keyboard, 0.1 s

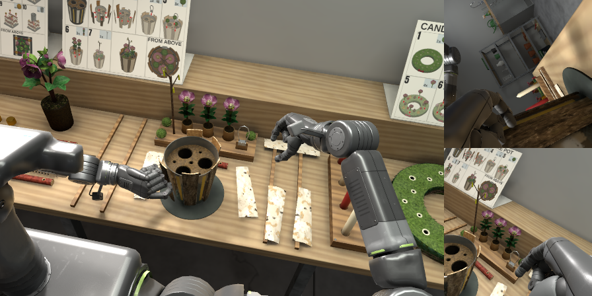R 166 619 593, -38 92 11, -11 -16 98, 26, tips 15 18 124, 15 76 125, 6 43 74, -10 40 66, -21 39 60. L -103 816 647, 80 18 57, -58 0 82, 22, tips 16 -22 107, 17 -72 108, 6 -45 65, -10 -43 57, -22 -42 52. Base. Camera 1796, 4 73 68, 100 -6 0

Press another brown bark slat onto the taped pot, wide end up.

L> d3 f1 w2 x15
